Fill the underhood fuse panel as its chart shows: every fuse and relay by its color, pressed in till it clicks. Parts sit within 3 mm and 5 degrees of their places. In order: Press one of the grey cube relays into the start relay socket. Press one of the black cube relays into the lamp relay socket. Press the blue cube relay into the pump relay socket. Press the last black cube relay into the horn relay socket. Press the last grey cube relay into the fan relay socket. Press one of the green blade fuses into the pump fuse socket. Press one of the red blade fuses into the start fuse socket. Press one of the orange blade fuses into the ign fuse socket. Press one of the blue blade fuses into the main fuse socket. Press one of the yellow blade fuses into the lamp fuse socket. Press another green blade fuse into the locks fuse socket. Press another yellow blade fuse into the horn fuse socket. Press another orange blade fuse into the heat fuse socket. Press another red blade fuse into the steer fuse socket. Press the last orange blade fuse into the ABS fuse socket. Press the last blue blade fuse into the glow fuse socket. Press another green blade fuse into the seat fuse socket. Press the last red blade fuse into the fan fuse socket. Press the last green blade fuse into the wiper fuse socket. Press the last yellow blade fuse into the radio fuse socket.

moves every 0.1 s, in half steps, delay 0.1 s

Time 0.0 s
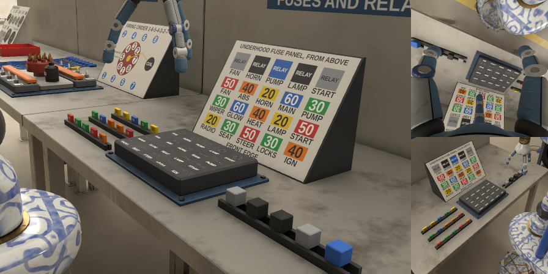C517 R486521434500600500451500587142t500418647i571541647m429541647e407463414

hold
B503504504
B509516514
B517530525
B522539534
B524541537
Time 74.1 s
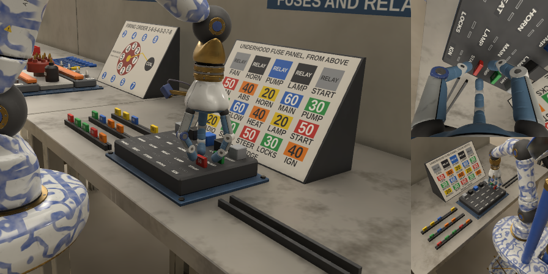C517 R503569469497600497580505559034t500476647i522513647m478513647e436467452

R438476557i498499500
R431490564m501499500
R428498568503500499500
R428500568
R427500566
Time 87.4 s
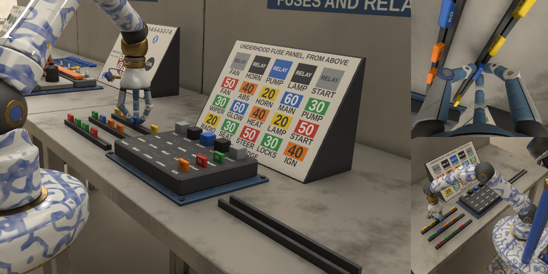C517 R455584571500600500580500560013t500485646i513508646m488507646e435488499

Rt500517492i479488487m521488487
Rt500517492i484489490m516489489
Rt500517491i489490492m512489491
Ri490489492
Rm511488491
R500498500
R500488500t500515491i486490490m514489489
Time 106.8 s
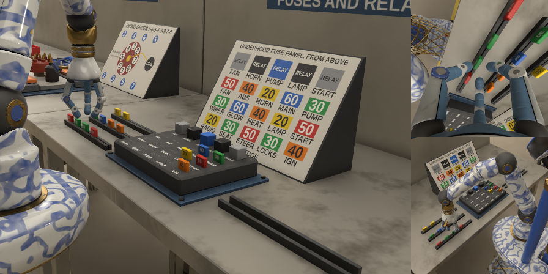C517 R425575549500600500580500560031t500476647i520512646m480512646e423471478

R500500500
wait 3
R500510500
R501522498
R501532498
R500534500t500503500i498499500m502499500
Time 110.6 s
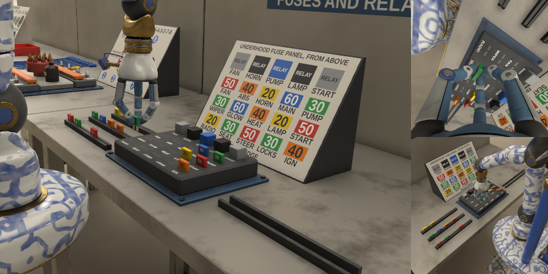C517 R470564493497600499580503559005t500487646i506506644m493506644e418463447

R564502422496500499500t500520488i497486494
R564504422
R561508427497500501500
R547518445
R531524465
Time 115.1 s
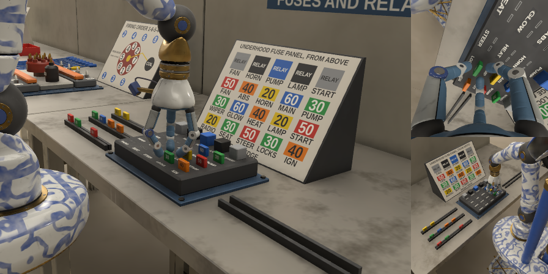C517 R487570475496600498580504560030t500476647i519512646m481512646e425464449

R469474583
R464490596m499500500
R463500603501500498500
R461500604
R460500603
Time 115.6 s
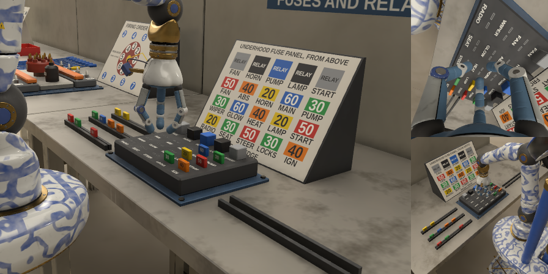C517 R479566497497600498580504560031t500476647i520512646m480512646e425465454

R461500604
R463502603503500499500
R463502603
R461500604503500499500
R461500604
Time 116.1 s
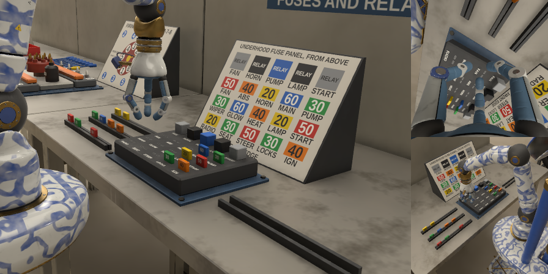C517 R468566525498600498580503560031t500476647i520512646m480512646e430468467

R463502603503500499500
R463500603
R464500604504500498500
R463502603
R461502604
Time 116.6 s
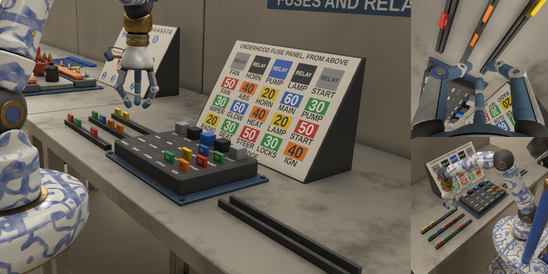C517 R458566552498600499580502560031t500476647i520512646m480512646e432476483

R461502604
R464508601
R468516591502500497500
R476526568
R484534545
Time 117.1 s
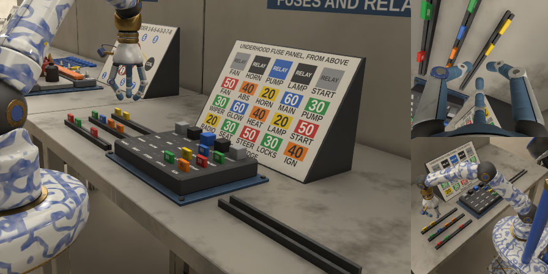C517 R447570579499600499580501560031t500476647i520512646m480512646e431490502

R496530521
R500522507
R500510500
R501504498
hold
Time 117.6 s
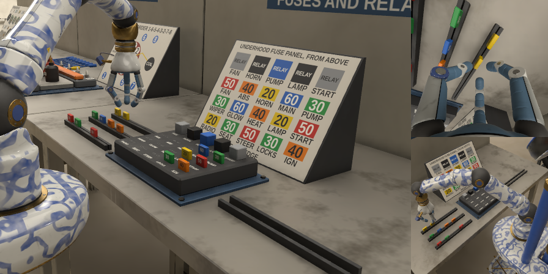C517 R446574582500600499580501560031t500476647i520512646m480512646e431493505

hold
R500500500
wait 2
R500510500
R500522500
R500532500
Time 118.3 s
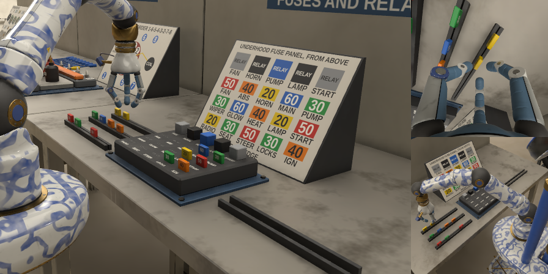C517 R446576582500600500580500560031t500476647i520512646m480512646e432494505

R501534498t500503500i498499500m502499500
R501530498t500508500i493496500m507496500
R500522500t500512500i490494500m510494500
R500512500t500509500i493496500m508495500
R500506500t500505498i494496497m506496497
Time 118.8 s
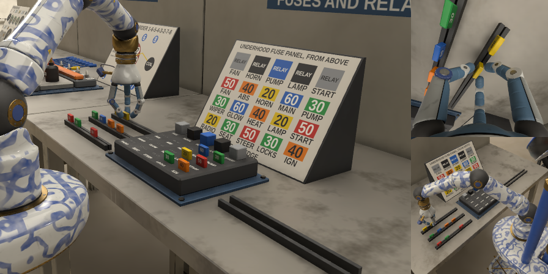C517 R446584582500600500580501560015t500485647i513508647m486508647e432495506

Rt500510494i487492492m512492492
Rt500516490i481488486m519488486
Rt500516491i484489489m516489489
Rt500516491i487489490
R500500500501500498500
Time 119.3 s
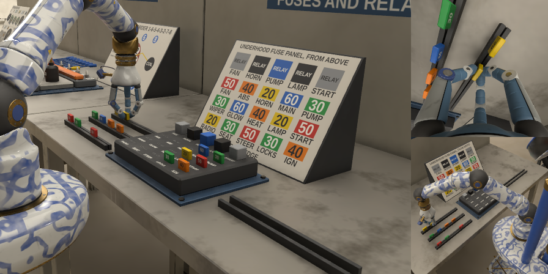C517 R446584582500600500580501560005t500487646i506506643m494506643e432496507

hold
Rm512489491
R501496498
R501486498
R501474498
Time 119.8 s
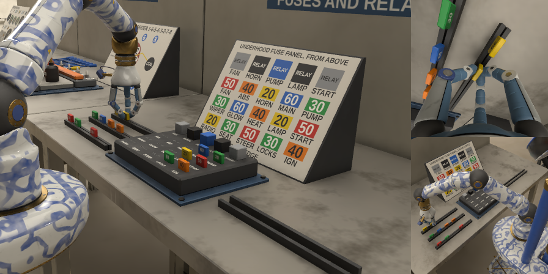C517 R447584582500600500580500560004t500487646i506506643m494506643e432495506

R502454497
R508436488t500516491i488488491m512488491
R519430467499500502500
R532434445
R542452427499500502500
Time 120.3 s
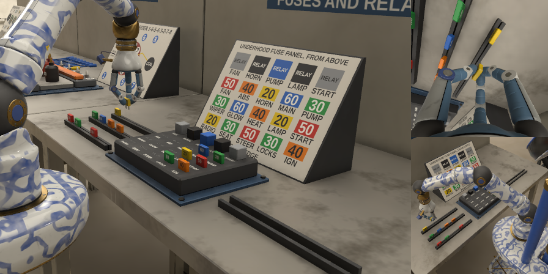C517 R450569577500600500580500560004t500487646i506506643m494506643e432487498

R548470417
R552486412
R553494410496500502500
R552498412i489487491m511488491
R552500412
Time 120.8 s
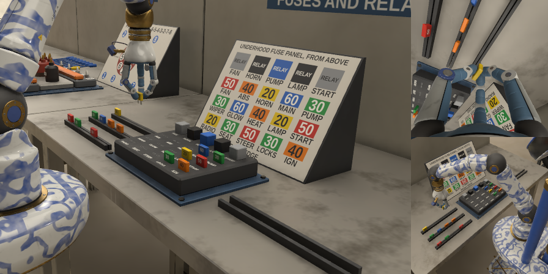C517 R463564555499600500580501560004t500487646i506506644m494506643e434476482

R551500409
R553498410496502502500
R552500412
R551500414
R552498412499500502500m510487491
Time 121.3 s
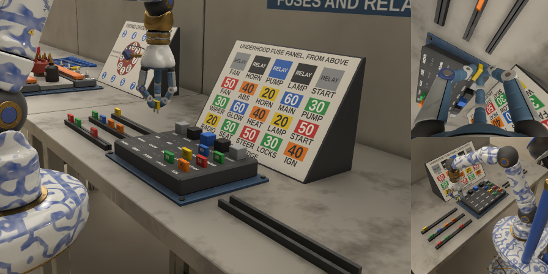C517 R477564531498600499580503559004t500487646i506506644m494506643e435470469

R552498412
R552500412497500501500
R552502412497500501500
R551506414t500517491i490487491
R546510420497500501500
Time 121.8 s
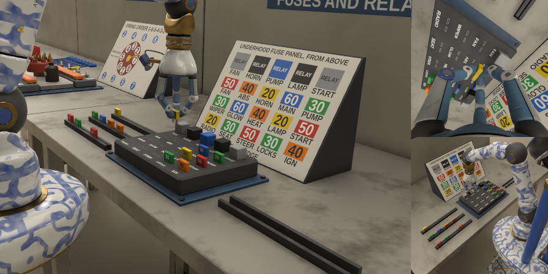C517 R491564508497600498580504559004t500487646i506506644m494506643e436468461

R535518441497500501500
R523526462
R511524483
R503518495
hold
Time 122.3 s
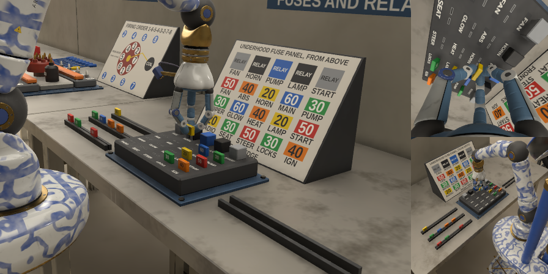C517 R498569496496600497580505559004t500486646i506506644m494506643e439469460

R500504500i491486491m509487491
hold
hold
hold
R500506500499498502500
R500514500499498504500
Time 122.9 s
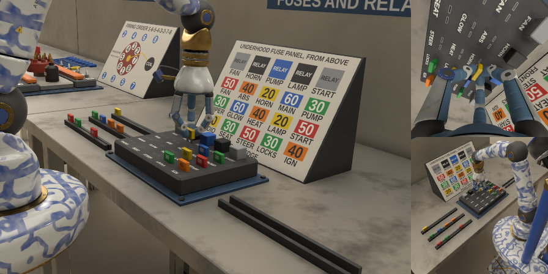C517 R498570496496600497580505559004t500486646i506505644m494505643e439469460

R500516500
R500512500
R500512500
R500512500t500518490i492486492m508487492
R498508499t500517491i486490490m514490490
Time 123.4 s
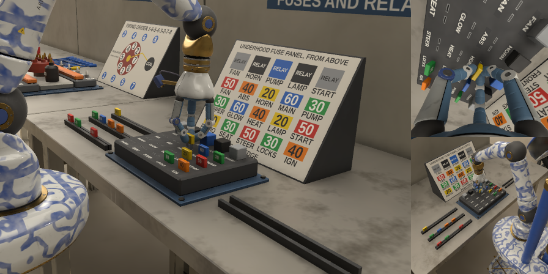C517 R498574496495600497580506560004t500486646i506505644m494505643e441470462

hold
hold
hold
R500510500t500521487i480485483m520486483
R500518500t500523486i479484481m521485482
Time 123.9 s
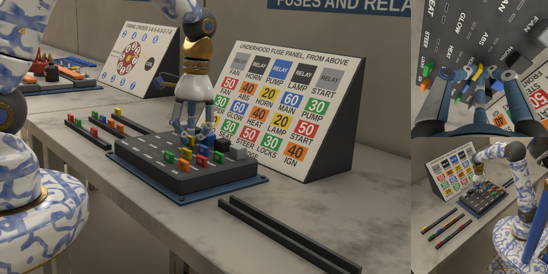C517 R498575496495600497580506560004t500487646i505506643m494506643e442470462

R500522500i478484481m522485482
R500524500t500523486
hold
R500512500
R500504500m521484482
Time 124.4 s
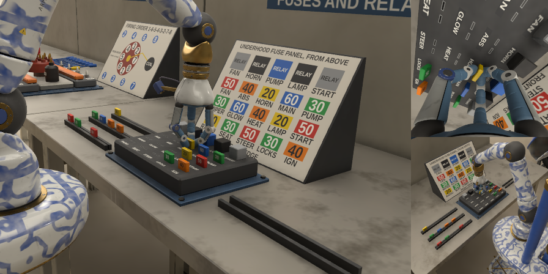C517 R498577496495600497580506560003t500488645i505507643m495507643e442471462

R500498500
R500498500
R500498500
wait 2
Rt500512494i488491492m512491492
R500500500t500501500i499500500m501500500
Rt500499500i501500500m499500500
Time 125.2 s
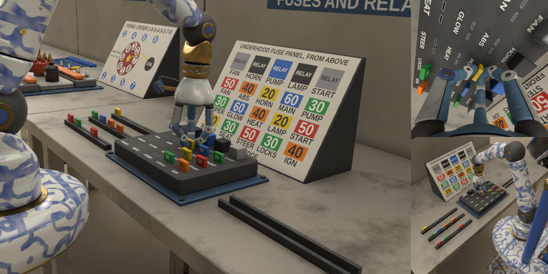C517 R497577496495600497580506560004t500487645i505507644m494507643e442471462

Rt500499500i501501500m499501500
Rt500499499i501501499m499501499
Rt500498499i502501499m498501499
R500496500t500492500i509503501m492503501
R500490500t500491500i511503502m490503502
R500476500t500494501i510503503m490503503
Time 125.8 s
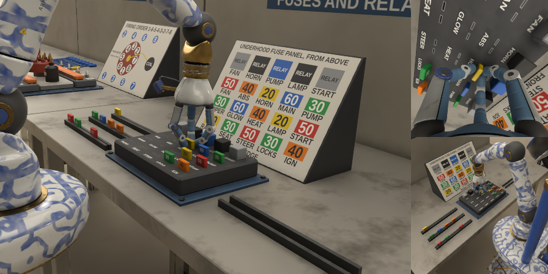C517 R498576496495600497580506560017t500480646i511510644m489510644e442470462

R497462505
R479456524i503501501
R456460548501500498500m498500501
R437476566i502500500
R426492578501500498500
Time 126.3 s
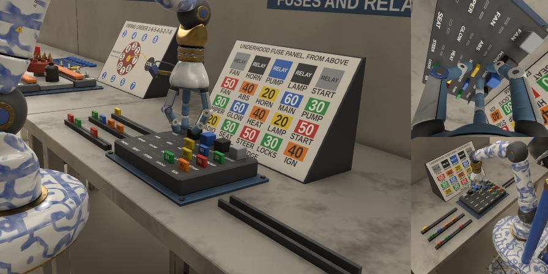C517 R491567503496600497580505560030t500476646i519512646m480512646e435468461

R423498583
R423500583501500498500
R424500581
R423500583503500499500
R423500583503500499500
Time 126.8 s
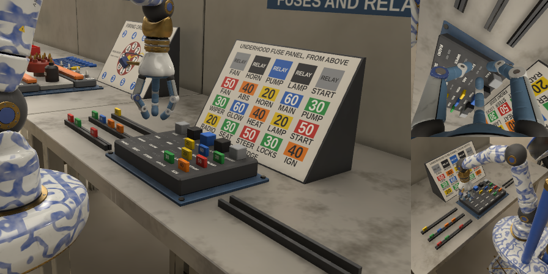C517 R470566525497600497580504560031t500476646i520512646m480512647e431468467

R423502583503500499500
R426508578503500499500
R433514571
R450524553504500498500
R468532534
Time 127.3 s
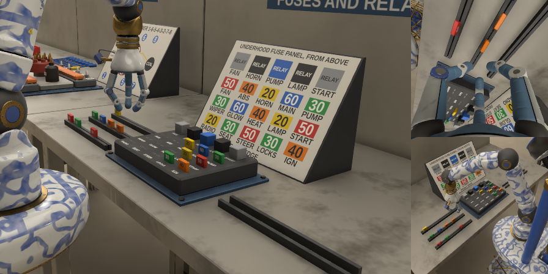C517 R451569546498600498580502560031t500476646i521512646m480512647e429472477

R484530516
R497520505501500498500
R500512500
hold
hold
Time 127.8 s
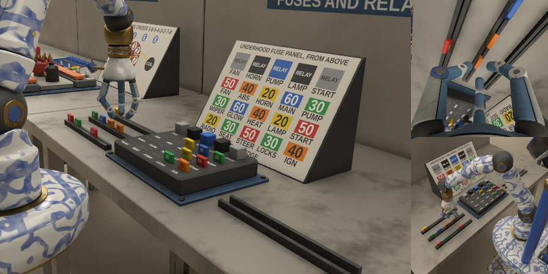C517 R448575549500600499580500560031t500476646i521512646m480512647e429473480

hold
hold
R501510498
R501522498
R500532500
R500534500t500502500i498499500m503498500
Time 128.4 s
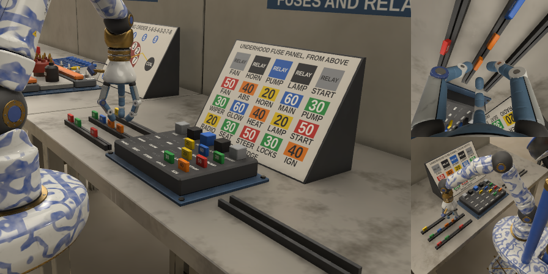C517 R448578549500600500580500560031t500476646i521512646m480512647e430474481

R498530499t500508500i493496500m508496500
R500522500503500499500t500511500i490494500m511494500
R500512500t500511500i490494500m505497500
R501506498t500505500i496497500m505497499
Rt500502498i497498498m505497497
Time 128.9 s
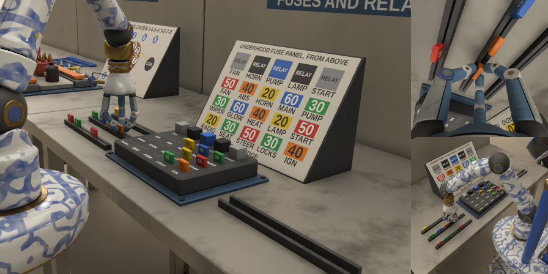C517 R448584549500600501580500560012t500486647i512508647m488508647e431475483

Rt500508494i490493492m513491492
Rt500515492i483489488m518488488
Rt500517491i484489488m516488488
Rt500517491i488490492m512489491
Ri489489492m512488491
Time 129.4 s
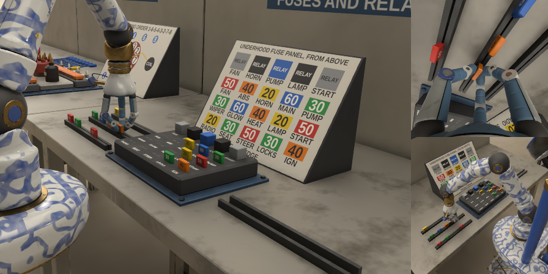C517 R448584548500600500580500560004t500487646i507506643m495506644e431475483

R500498500
R500488500m511487491
R500474500t500516491i486490489m515489488
R503452495
R509436487
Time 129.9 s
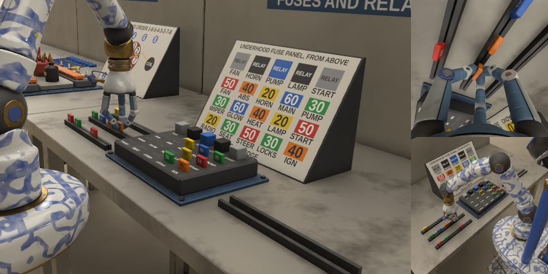C517 R448580548500600501580500560004t500486646i507506644m495506644e430474480

R524432463499500502500
R540438440
R552454422496500502500
R558474414496500502500
R562490411
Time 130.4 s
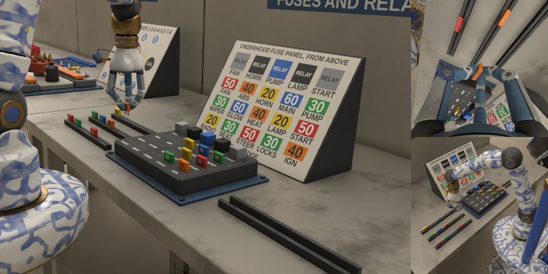C517 R458565535499600500580501560004t500487646i506506643m495506644e427467466

R561496409496500502500
R561500409496500502500
R563500410
R563500410497500501500
R560500410496500502500
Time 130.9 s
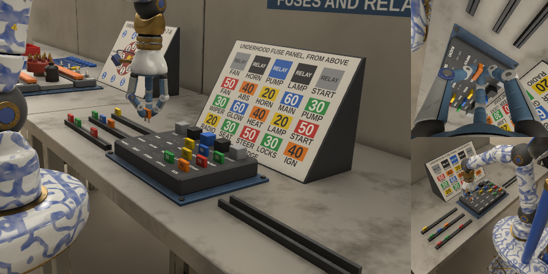C517 R474564511498600499580502560004t500487646i506506643m495506644e427465457

R558504414
R555510421
R542518441497502501500
R526524462
R512522482497500501500
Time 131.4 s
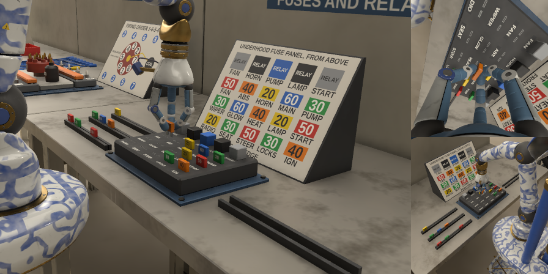C517 R488568490496600497580505559004t500487646i506506643m495506644e430466455

R504514493
R500508500
hold
hold
hold
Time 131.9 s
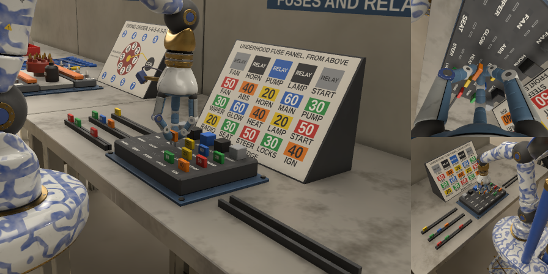C517 R489570490496600497580506559004t500487646i506506643m495506644e431466455

hold
R500508500
R501516498498502499500
R501516498
R500512500
R500512500
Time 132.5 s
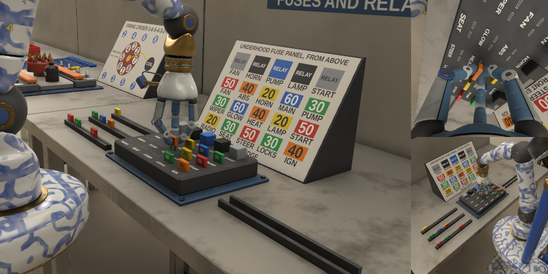C517 R489573489496600496581506559004t500487646i506506643m495506644e433466456

R500512500
R500508500
hold
Ri486490490m514488489
hold
R500504500t500518490i483488487m517486486
R500512500t500522487i479485483m521483481
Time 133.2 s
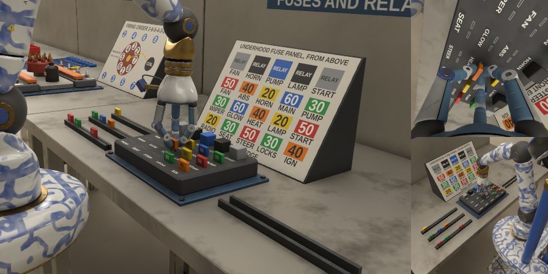C517 R489575489496600496581505559004t500487646i506506643m495506644e433467457

R500518500t500523486i478485482m522483480
R500522500m523484480
R498524499
R500520500
R500512500
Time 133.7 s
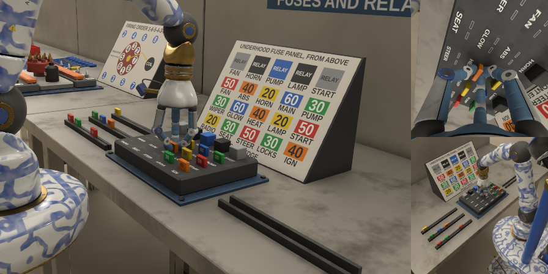C517 R489577489496600496581505559003t500488645i506506643m495506644e435467458

R500506500
R500500500
R500498500
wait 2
Rt500512494i488492492m512491491
R500500500t500500499i499500500m501500500
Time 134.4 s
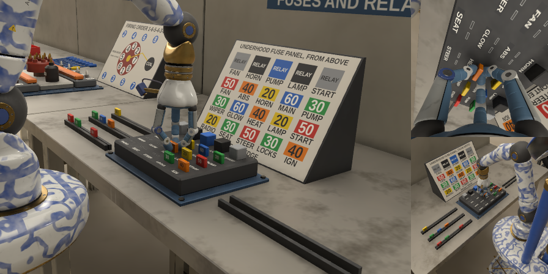C517 R489577489496600496581506559003t500487645i506506643m495506644e434467458

Rt500499500i501500500m499500500
R500502500t500499500i501501500m499501500
Rt500499499i501501499m499501499
Rt500498500i502501500m498501500
R500496500t500492500i508503501m490504501
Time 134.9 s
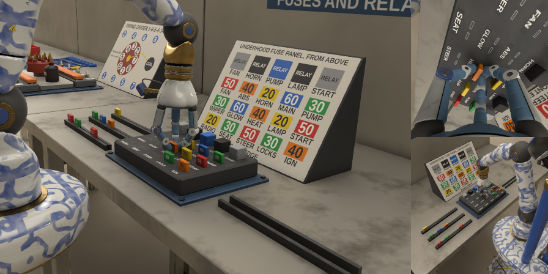C517 R489577489496600496581506559010t500484645i509508644m493508644e434467458

R500490500t500491501i510503502m489504502
R500474500t500494501i509503502m489503502
R496462502i506502502
R477456520
R453460541
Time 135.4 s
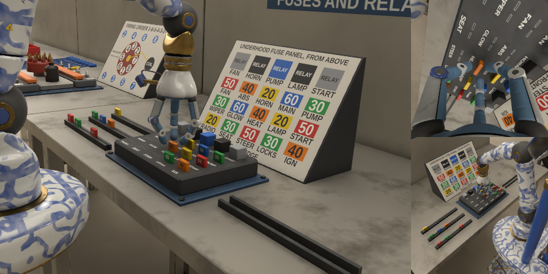C517 R487570491496600496581505559030t500476646i519512646m481512646e430466455

R437476554501500498500i501500500
R431492560i501500500
R429498563
R427500562502500501500
R427500562503498499500
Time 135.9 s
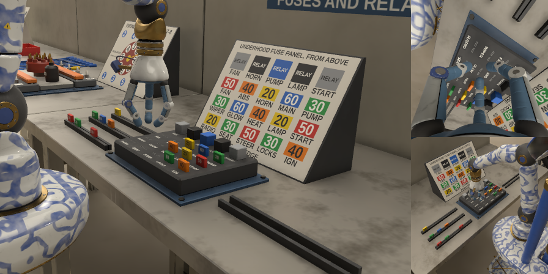C517 R466566509498600497581504559031t500476646i520512646m480512646e423464455

R429500563503498499500
R429500563
R429500563503500499500
R428500560
R428502560503500499500
